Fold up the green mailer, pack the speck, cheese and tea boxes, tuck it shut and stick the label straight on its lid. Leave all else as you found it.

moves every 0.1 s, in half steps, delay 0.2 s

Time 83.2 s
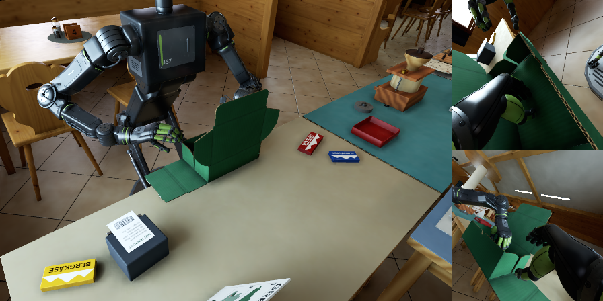C538 R464655462583556500556418491071t515504624i521589626m504590625r488590621l473592608e353638506 L516675478519598491575492566027t515475624i521434625m504432625r487431622l472429609e543649565

R441582498495518471500e585550572
R454588484491516472500
R466594472487514471500 Li502488502
R476592465486512475500
R484586465485512479500
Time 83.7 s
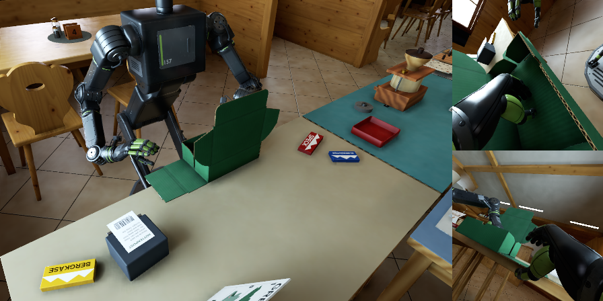C538 R445674463594531482529405488071t515504624i521589626m504590625r488590621l473592608e372651533 L516675479519598491575491566028t515475624i521432625m504432625r487431622l472429609e543649565

R494576464487510481500 Li502487503
R511564459490506486500
R526548454493502493500 Li501487503
R538526456
R539508464 Li501486502
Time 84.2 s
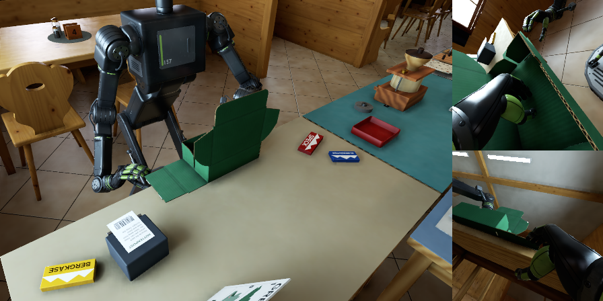C538 R441695454595508469508400498071t515504624i521589626m504590625r488590621l473592608e390662514 L516675478519598491575491566027t515475624i521433625m504432625r487431622l472429609e543649565

R524502480
R509500494500500502500
Li501485502
hold
hold
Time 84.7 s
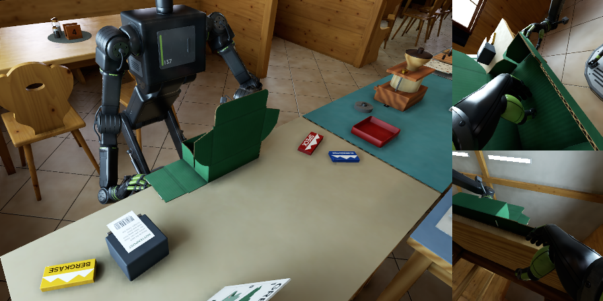C538 R447699447595507469507400500071t515504624i521589626m504590625r488590621l473592608e397664504 L516675478519598491575492566027t515475624i521433626m504432625r487431622l472429609e543649565

Li501484501
R501500496
hold
R501500496
hold
hold
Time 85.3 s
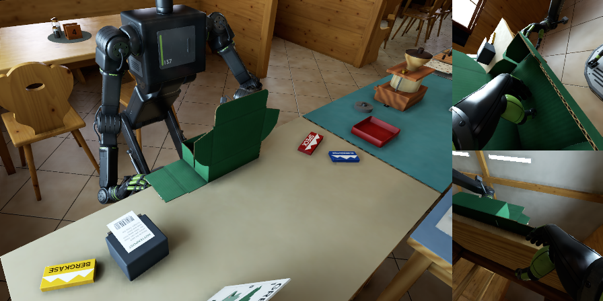C538 R447699446595507469507400500071t515504624i521589626m504590625r488590621l473592608e397664504 L516675479519598492575491566028t515475624i521432625m504432625r487431622l472429609e543649565

R495470495501486506500
R488440490502472513500 Li501484502
R488434490501468516500
R494442491501468516500 Li502484503
R499452492501466516500
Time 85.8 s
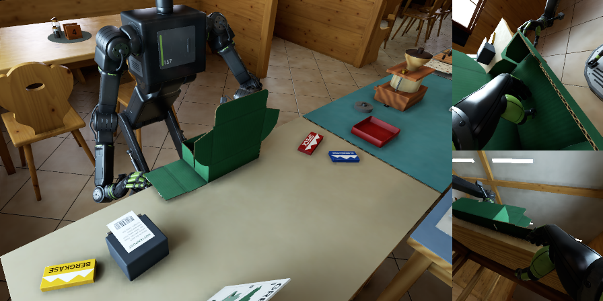C538 R446693446597512479512401500071t515504624i521589626m504589625r488590621l473592608e391663506 L516675479519598492575491566028t515475624i521432625m504432625r487431622l472429609e543649565

R502460490501466516500
R504468489499468516500
R506472487498468514500m500501500
R508474487497468516500
R511470486497468516500
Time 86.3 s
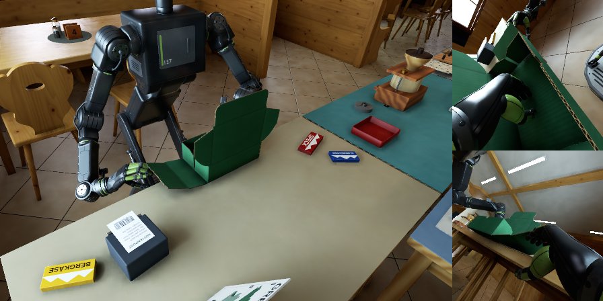C538 R446681445596528510527404506070t515504624i521589626m504589625r488590621l473592608e380658498 L516675478519598491575491566028t515475624i521432626m504432625r487431622l472429609e543649565

R513460486493468515500m500502500 Li501483502
R519446485487470516500
R536428494480476519500 Li501482501
R552416503476482520500e482474464
R563418509474486520500e488474463
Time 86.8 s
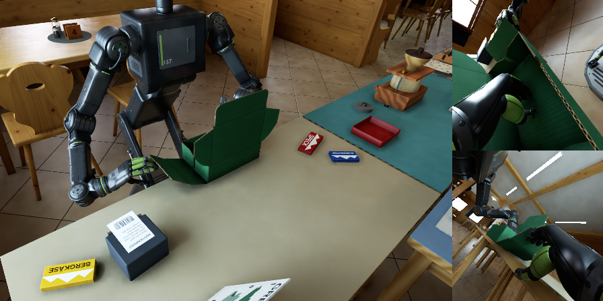C538 R448671442584543534537410521070t515504624i521589626m504589625r488590621l473592608e378652483 L516675478519598492575491566027t515475624i521433626m504432625r487431622l472429609e543649565

R568428516475488518500e501478460 Li501482502
R579440524482490511500e518490467
R588452532488494508500 Li501482502
R595470539490494510500
R594490543487492514500m500499500
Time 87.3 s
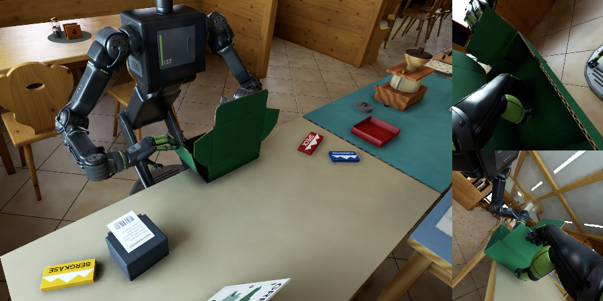C538 R463654445570563534547424544071t515504624i521589626m504590625r488590621l473592608e378646473 L516675478519598492575491566028t515475624i521432625m504432625r487431622l472429609e543649565

R583512539481496517500i499501499
R565530532474502520500t500502500i499502499r500499500l500499500
R545544520472506519500t500501500i499500499m500498500
R527550509472508519500t500503500i500497500m500496500r500497500l500497501
R515540505474510520500t500510500i500493501m500498500r500497500 Li501482502
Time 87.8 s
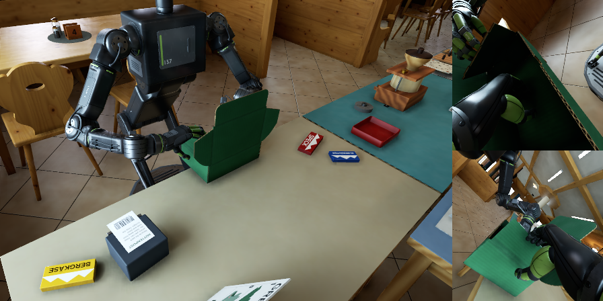C538 R486651455559576528554438557070t515504624i521589625m504590625r488590621l473592608e389647466 L516675479519598492575491566028t515475624i521432625m504432625r487431622l472429609e543649565

R509528506476510520500t501521499i500487501m500496500r500495500l500496501
R507520505478508521500t502532495i500480499m500492499
R509516506478508521500t503534492i500479497m500489498r500494500l500495500
R511518508478506521500t502527494i500487498m500493499
R510520512478506521500t502528493i500488498m500491499r500490500l500490499 Li501481503
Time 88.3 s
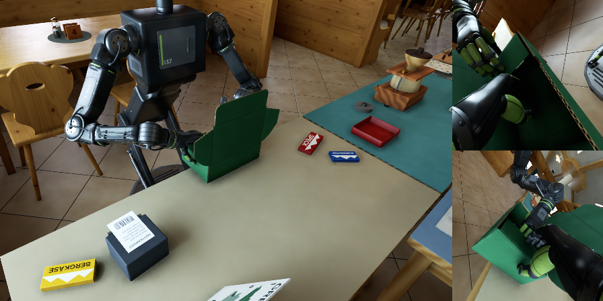C538 R491662457544590504568464564055t515515624i521584626m504586625r488585621l473587610e390645463 L516675479519598492575491566028t515475624i521432625m504432625r487431622l472429609e543649565

R512524514478506521500t502518496i500494499m500496500
R512528512478508523500t502512498i500497500m500499501 Li502479502
R510532510482506521500t503507500i500502501m500503501
R509532506487504518500t503509499
R504530503494502513500t504518496i500497499m500499499
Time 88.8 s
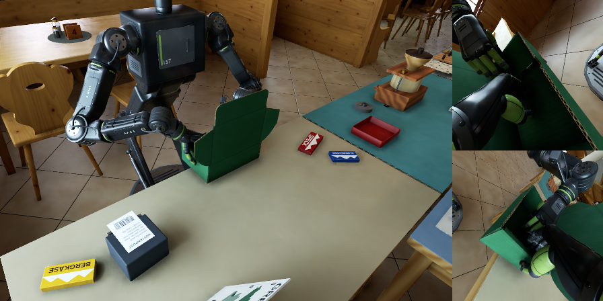C538 R491666456525595479577494563033t513523623i521568624m504573624r488575621l473576609e394644459 L516675478519598492575491566027t515475624i521434626m504432625r487431622l472429609e543649565

R500524500501500508500t503527493i500491498m500496499
R498520500505500505500t504536487i499486496m500493498
R498518502506500503500
R499516504t506536486i500485496m500491499r500494500l500494500
R501516504504498501500i500483495m500493499 Li501480502
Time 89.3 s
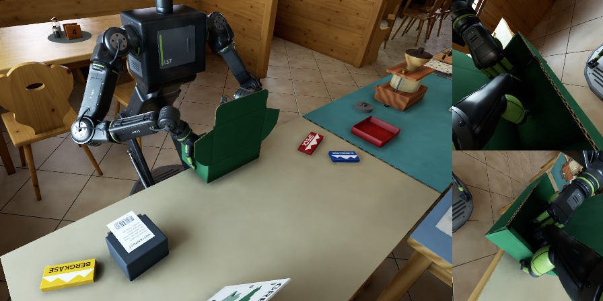C538 R490672455511595470579509560027t513526623i521565623m504572623r488574621l473575609e397644459 L516675479519598492575491566028t515475624i521432625m504432625r487431622l472429609e543649565

R500516502506496501500t507534486m500494499r500494500
R498516500506496499500
R496514499507496497500i500483495
R496514499507496495500
R496512499509496495500 Li502480501
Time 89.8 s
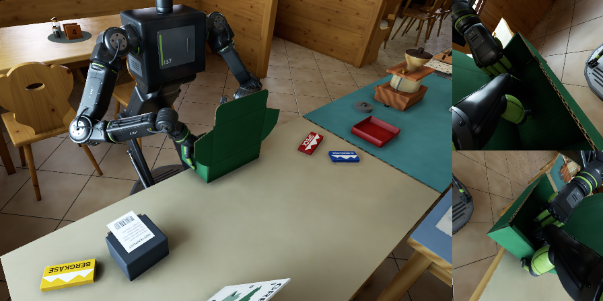C538 R489672454512595472579507561021t513530622i520566624m504566623r488567621l473570609e396644459 L516675479519598492575491566028t515475624i521432626m504432625r487431622l472429609e543649565

R496508499509496495500
R498506502509496494500t506528488m500495499
R498504502509496494500t506529487i500479493m500491498r500496500l500495500
R499502504507496495500m500491498r500495500
Rt505527488i499482494r500495500l500494500
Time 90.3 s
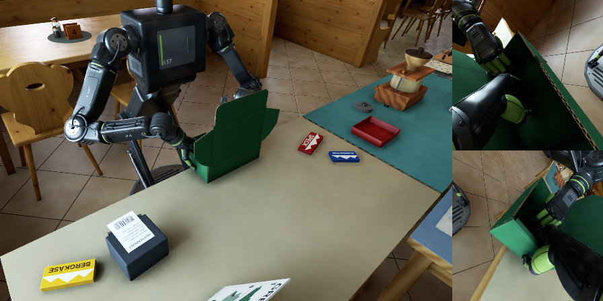C538 R488673453519596478578499563012t513537620i521564624m504564623r488567621l473569609e392643460 L516675479519598492575491566028t515475624i521432625m504432625r487431622l472429609e543649565

Rt505527487i498484494r500496500l500496500 Li501479502
Rm501495499
R505504509500500500500t506528486i499483493
R504506511488502498500
R504508513476504496500
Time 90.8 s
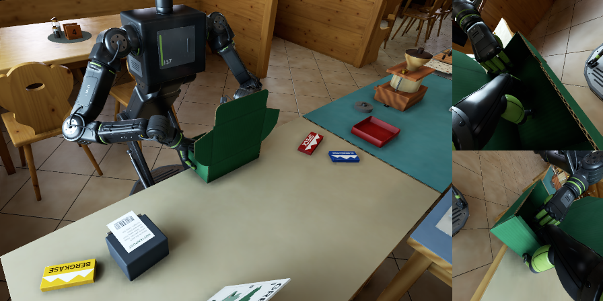C538 R488672453522596480577496564004t513540621i520558623m504559623r488560622l473562609e390643460 L516675478519598492575491566028t515475624i521432625m504432625r487431622l472429609e543649565

R504512513471504491500
R504514513470502487500t507529485i501484493
R502520511474500485500
R500528510483498483500 Li501479502
R501534508491494484500t507530484i499486494
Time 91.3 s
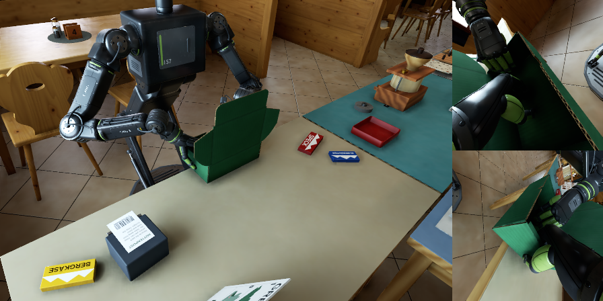C538 R488673453526589462579503561004t512539621i519557623m505559623r488560622l473562609e386644464 L516675479519598492575491566028t515475624i521432625m504432625r487431622l472429609e543649565

R501538508496492489500
R501536506
R501536504502496502500t509531484 Li502479501
hold
hold
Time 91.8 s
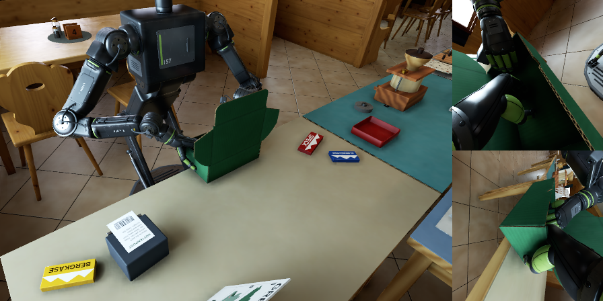C538 R488674454539578451579500562004t510538621i521556623m505557623r488560622l473562609e379644468 L516675479519598492575491566028t515475624i520432626m504432625r487431622l472429609e543649565

R501532504
R503518505t509528487i499489496m500498499
R503506505t508524490i499491497m500499500 Li502480501
R504498503t507518493i499494498m500501500
R506492503t504512496i499496499 Li502479501
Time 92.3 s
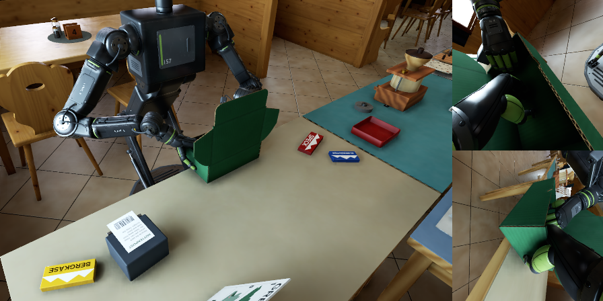C538 R488674454538579451579501562004t510538621i521556623m505558623r488560622l473562609e379644468 L516675479519598491575491566028t515475624i521431626m504432625r487431622l472429609e543649565

R505492505t501504499i500498500
R503492505t498499500i501500500r500501500l500501500
R501486504t498498499i501503499m500503500r500504500l500504500
R499476506t498502499i500501499m500499500r500501500l500501500
R495460507t499501499i500502500m500502500r500502500l500502500
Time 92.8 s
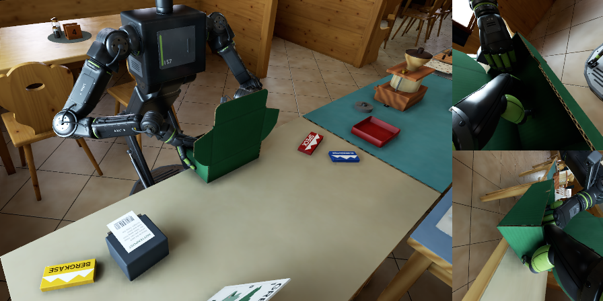C538 R488673454538579452578501563008t513535623i521557624m505559623r488560621l473562609e379644467 L516675479519598492575491566028t515475624i521431625m504432625r487431622l472429609e543649565

R492444511t500494500i500508501m500507501r500509500l500508500
R489426514t502480501i500520502m500517502r500514500l500513501
R488416512502502498500t504476501m500518502l500513500e504484478 Li501481502
R484420497512504490500t503485501i500513501r500511500l500510500e487478483
R480428484523506482500t502496500l499507500e465468492
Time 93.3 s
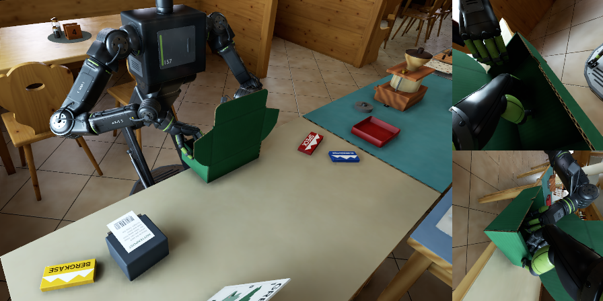C538 R486660457539578452578500563026t512526623i522567624m505567624r488570622l473571609e379640464 L516675479519598492575491566028t515475624i521431625m504432625r487431622l472429609e543649565

R479434480528506477500m499502500
R479438478528506477500l500502500
R481442478528508477500 Li501481502
R483446479529508475500e466486520
R483452479529506475500e473502528 Li501481502
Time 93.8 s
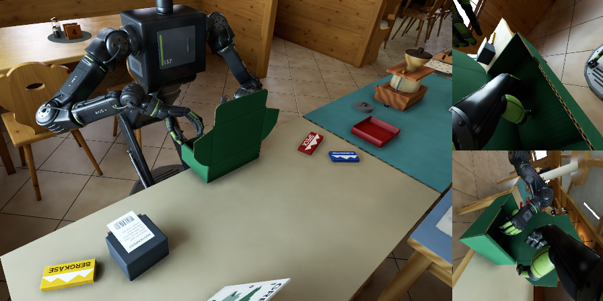C538 R481640455550579465578476557052t515513624i522580625m504580625r488580622l472583609e370632462 L516675479519598492575491566028t515475624i521431625m504432625r487431622l472429609e543649565

R483458479529506475500
R485466481529506475500
R485476481529508475500
R487486481527506474500
R489494480527506474500
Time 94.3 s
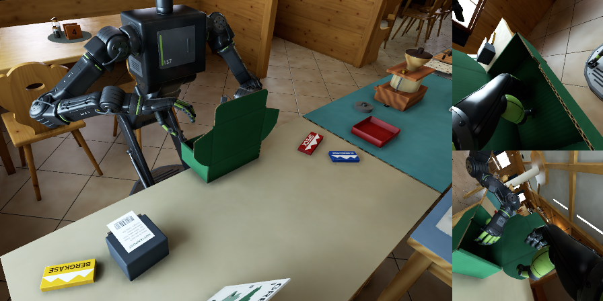C538 R477627451567572483571444542052t515513624i522580625m504580625r488581622l473583609e364633469 L516675479519598492575491566028t515475624i521432626m504432625r487431622l472429609e543649565

R496500475527506474500
R503504470527504474500
R511506461527504474500
R518506454525506474500
R525508450525506474500
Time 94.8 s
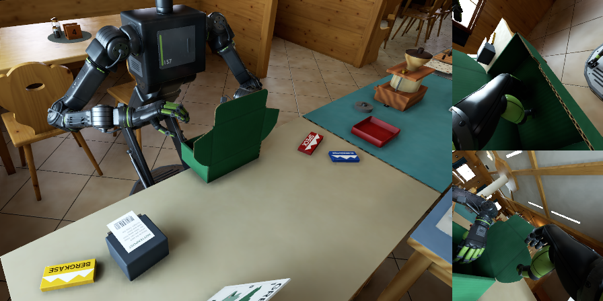C538 R475624446581558494558422522052t515513624i522580625m504580625r488581622l473583609e369646481 L516675479519598492575491566028t515475624i521432626m504432625r487431622l472429609e543649565

R528510446525506474500
R533512441525508474500
R537514439525508474500
R537516438525506474500 Li502481502
R540518444523506476500
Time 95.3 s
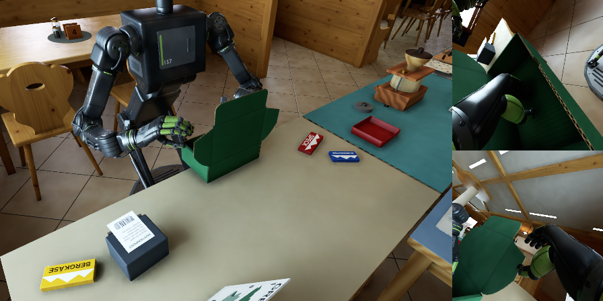C538 R482626431594534502534406496052t515513624i522580625m504580625r488581622l473583609e387657484 L516675479519598492575491566028t515475624i521432626m504432625r487431622l472429609e543649565

R553530485515504484500e563516513
R563538525e544516528
R542526528500502500500e524510525 Li501481501
R514508513
Rt500501501
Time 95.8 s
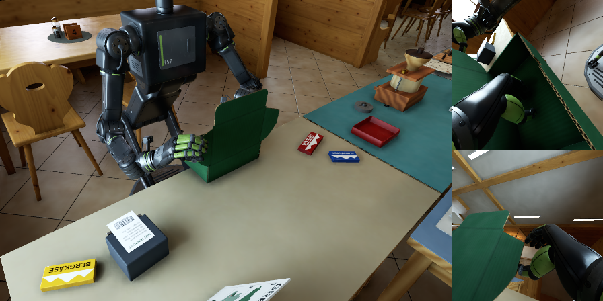C538 R495632424599516502516403480052t515513624i522580625m504580625r488581622l473583609e406662487 L516675478519598492575491566028t515475624i521432626m504432625r487431622l472429609e543649565

hold
hold
hold
R467498525498500498500t501500500
R438500552497496493500
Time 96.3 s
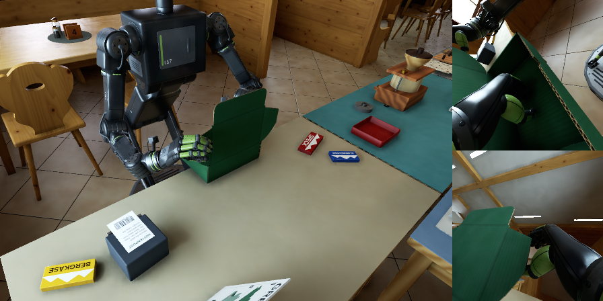C538 R497633426599516502516403480051t514513625i522580625m504580625r488581622l473583609e407662488 L516675479519598492575491566028t515475624i521432625m504432625r487431622l472429609e543649565

R442502575494490489500
R467502584489486482500e487508561
R500496583483486481500e512508547
R528490574477490482500t503500500i499501500e531508534 Li501482502
R546484561473494481500e538506513
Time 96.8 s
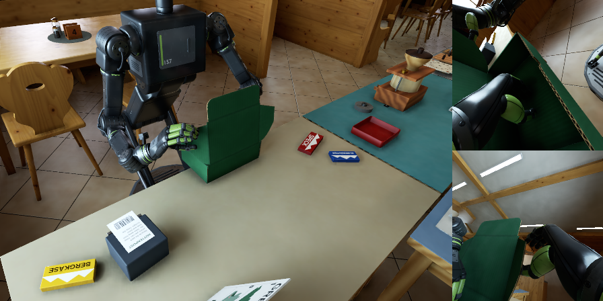C538 R486633443599507508508401488051t513513624i522580625m504580625r488581622l473583609e401664501 L516675479519598492575491566028t515475624i521431625m504432625r487431622l472429609e543649565

R555482544471498483500t507502500e534502492
R560488527470502485500e542500479
R563496511470502485500e557498474
R562500493470502485500e568494461 Li501483501
R556504479472502485500e565490455 Li501484501
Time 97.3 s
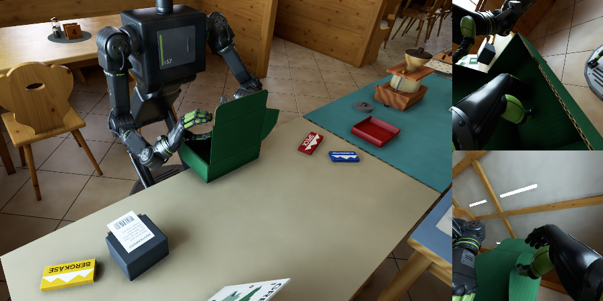C538 R499630456599494510492401515052t517513624i521580625m504580625r488581622l473583609e410665503 L516675479519598491575491566028t515475624i521431626m504432625r487431622l472429609e543649565

R535504484483502491500
R514500492494500497500t499500500
Rt498500500 Li501484502
Rt497499500
Rt496499500 Li501485502
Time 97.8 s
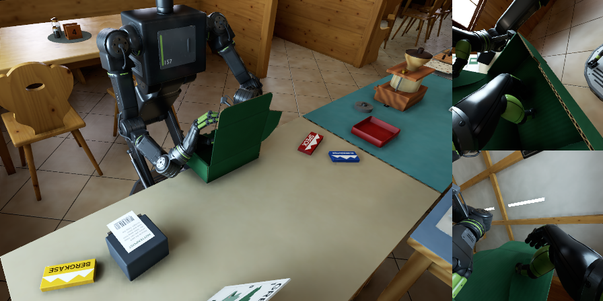C538 R509630453598486511484406531051t518514624i521580625m504580625r488581622l473583609e422664496 L516675479518598491575492566028t515475624i521431625m504432625r487431622l472429609e543649565

hold
Rt496499500
R496500499502500500500
R476498508511500506500 Li501486502
R455496514522498512500t498498500
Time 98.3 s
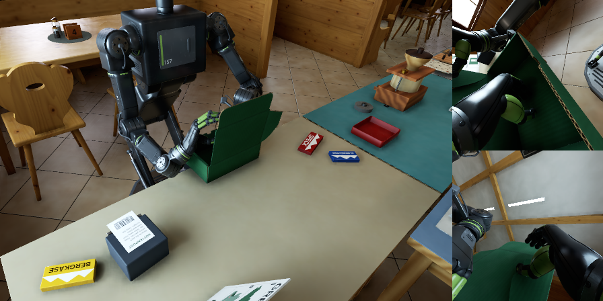C538 R509630453598486511484406531051t516514624i521580625m504580625r488581622l473583609e422664496 L516675479519598491575492566029t515475624i521431625m504432625r487431622l472429609e543649565

R445498511526498515500
R443502498528498515500
R446506482528498513500 Li501486502
R452510471528498513500e447496503
R456514460528500513500t501500500
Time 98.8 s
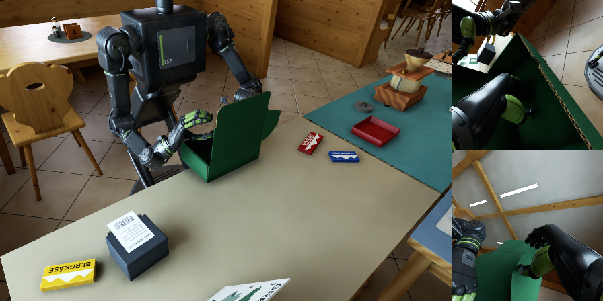C538 R497630455599495510494401513052t514513624i521580625m504580625r488581622l473583609e410665503 L516675479519598491575492566028t515475624i521431625m504432625r487431622l472429609e543649565

R463514457526500513500 Li501486502
R479508470517500509500t501501500
R494504489506500503500t501501500 Li501486502
hold
hold
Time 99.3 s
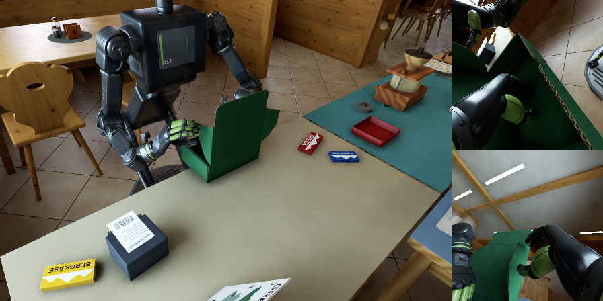C538 R487633446599504511505401489052t514513624i521580625m504580625r488581622l473583609e399664502 L516675478519598491575492566028t515475624i521432626m504432625r487431622l472429609e543649565

hold
R489498514486496508500t500495500i500505500m500506500r500506500l500505500 L502474502t500506500i501480501m500494501r500495500l500495500
R476498530473492514500 L503432507500498498500t500512500i501472499m500488500r500488500l500488500e509488481
R471498536469492517500 L505410519488494500500i500489498l500490500
R473498538466492518500r500501500 L507418540477492504500i499505499l500493499
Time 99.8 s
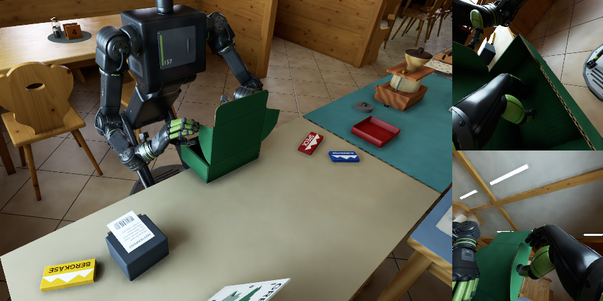C538 R486633448599507512507400494054t515513624i521581625m504581625r488582622l473585609e397664502 L516674479519598493575491566035t515476625i521421627m504431625r487430622l472428610e543648564

R477496537466492518500e451480479 L513434553470490507500i499511500
R482498535468492519500e451478477 L517448556468490509500i500509500
R486500532470492519500 L517462552468490511500
R489502530470492521500 L518468548468488511500
R491504527470494521500 L522474547468486511500
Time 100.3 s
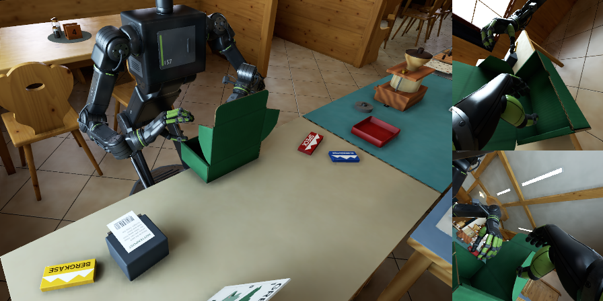C538 R479634458594530514525407527062t515508624i521585625m504585625r488586622l473588609e384659497 L519653489515594470569511572052t515487624i521419626m504420625r487419622l472417609e547648577

R494504525472494521500 L525480545469488513500
R497504526472494523500 L529488542471488515500
R500506522472496523500 L537496535473486518500e460486601
R505508519472500523500 L542500528474484520500e459484584
R509510518472502523500 L547502520476484520500
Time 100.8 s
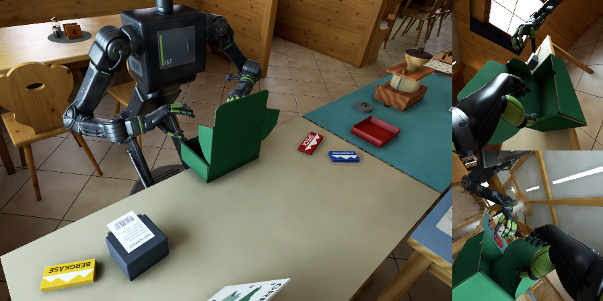C538 R477636465585552507541426553062t515508624i521585625m504586625r488586622l473588609e374653491 L525647500509584446557540571052t515487624i521420626m504420625r487419622l472417609e542647607

R514512515472502523500 L552504515478482523500
R522516512473504526500 L555506512478482523500
R533522510475504528500 L556504508480482523500
R543528508477506528500 L559504502482482523500
R550534505477506528500 L561506499481484525500
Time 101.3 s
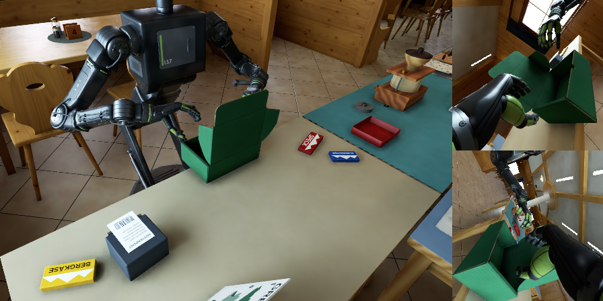C538 R481641469570570489557454568062t515508624i521585625m504586625r488586622l473588609e370646480 L538647504503571429535565567052t515487624i521420626m504420625r487419622l472417609e532643624

R556536504477506528500 L560506496481484525500
R559542502479506529500 L560504492483484527500
R560548502479506529500 L563504491483484527500
R564556503479508529500 L565506489485484528500
R562564503479508529500 L559506488487486526500
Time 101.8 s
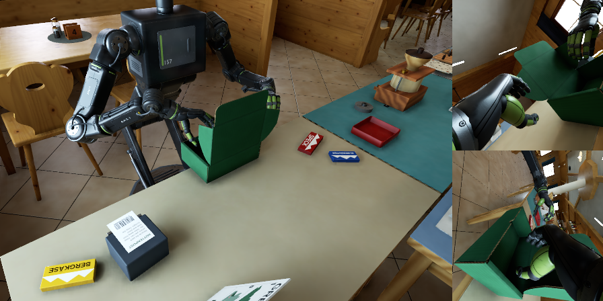C538 R494652469548582469569486571062t515508624i521585625m504586625r488586622l473588609e388648467 L555648503498558418507581558052t515487624i521420626m504420625r487419622l472417609e522651620

R551574501484504524500 L536502492493490517500
R533576500489502514500e534520524 L511500498497496506500
R514566502495502505500 L496498499
R500552502
R496528499
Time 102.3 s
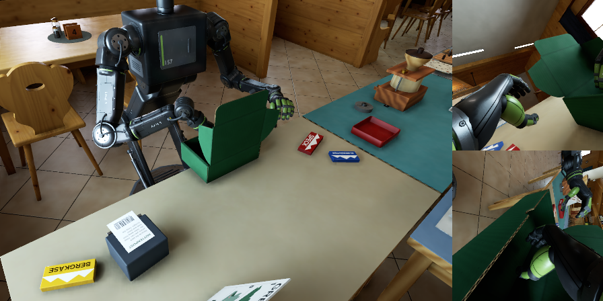C538 R507672468528585455573512567062t515508624i521585625m504586625r488586622l473588609e409653468 L565649501497550414489586550052t515487624i521420626m504420625r487419622l472417609e520656612

hold
R497516495499500504500i502502501
hold
Ri503503501 L503498494
R497518495i503504501 L508488479489506504500
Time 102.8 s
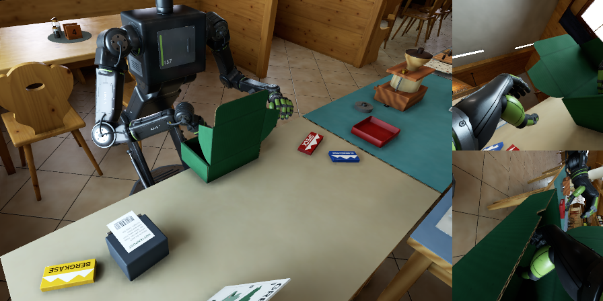C538 R508675469530584455573510567061t515508624i518583625m504586625r488586622l473588609e408655471 L564649501497550414490586550052t515487624i521420626m504420625r487419622l472417609e520656612

R497520495 L512476464480512509500
Ri504505500 L514470456476516510500
Ri504506500 L516470454474516510500
Ri505507500 L516470454474516510500
Ri505507501 L514470454476516510500
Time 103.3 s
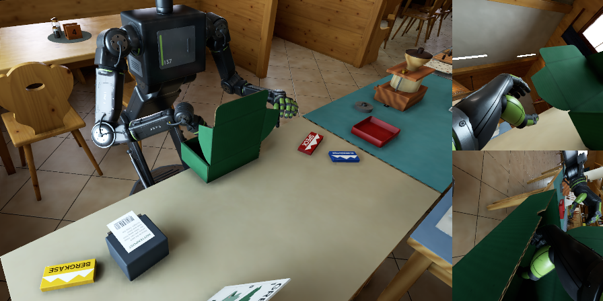C538 R508675469531584456573509567061t515508624i518583625m504586625r488586622l473588609e408655471 L566643494486537408489592538052t515487624i521420626m504420625r487419622l472417609e522659601

R495520495i506507501 L514470454476514510500
Ri506508501 L510472455476514510500e520494432
Ri507508501 L478478451485508505500
R496522497 L446486460
Ri507508501 L441492510498500500500
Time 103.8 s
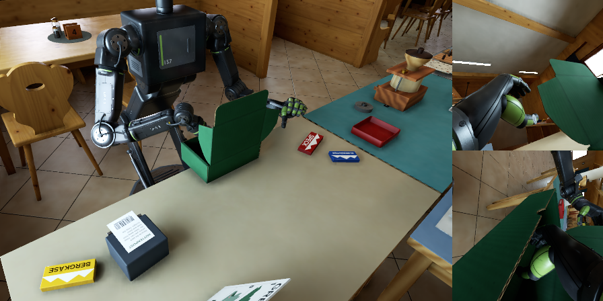C538 R508675469531584456573509567061t515508624i519584625m504586625r488586622l473588609e407655471 L569635483472515405485597519052t515487624i521420626m504420625r487419622l472417609e527660580

Ri507509501 L451496560496502499500
L441500569492508499500t501500500e453512561
Ri507509500 L426500552489510496500
Ri507510500 L420494516484508489500
L421486486478506484500t503500500
